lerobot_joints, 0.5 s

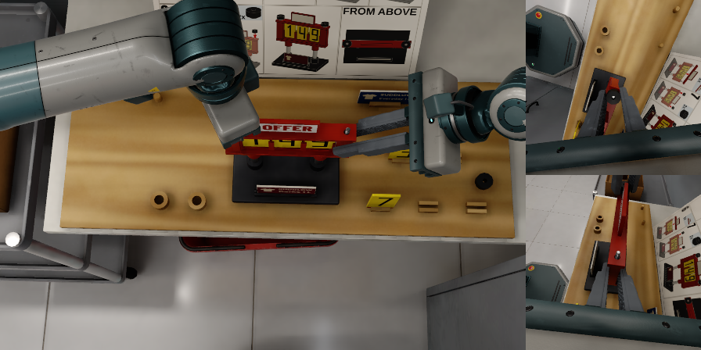R joints 73 50 -87 103 -67 47 -52, 586 -102 145, 1 74 -67, 100 -1 0, 15. L joints 87 23 -84 101 -92 96 -166, 587 59 208, 0 0 -100, 89 45 0, 25. Torso joints 840. Base. Camera 314 -18 1040, 24 3 -97, 3 -100 -3
{"right_j1.pos": 73.0, "right_j2.pos": 49.7, "right_j3.pos": -86.7, "right_j4.pos": 103.5, "right_j5.pos": -67.4, "right_j6.pos": 47.0, "right_j7.pos": -51.5, "right_grip.pos": 12, "left_j1.pos": 87.2, "left_j2.pos": 23.3, "left_j3.pos": -83.8, "left_j4.pos": 100.8, "left_j5.pos": -91.9, "left_j6.pos": 95.6, "left_j7.pos": -165.8, "left_grip.pos": 19, "t1.pos": 839.6, "forward.pos": 0.0, "left.pos": 0.0, "turn_left.pos": 0.0}

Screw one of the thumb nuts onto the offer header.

{"right_j1.pos": 73.0, "right_j2.pos": 49.6, "right_j3.pos": -86.6, "right_j4.pos": 103.4, "right_j5.pos": -67.2, "right_j6.pos": 47.2, "right_j7.pos": -51.8, "right_grip.pos": 0, "left_j1.pos": 87.2, "left_j2.pos": 23.3, "left_j3.pos": -83.6, "left_j4.pos": 100.9, "left_j5.pos": -91.7, "left_j6.pos": 95.8, "left_j7.pos": -154.5, "left_grip.pos": 28, "t1.pos": 839.5, "forward.pos": -0.1, "left.pos": 0.0, "turn_left.pos": 0.0}
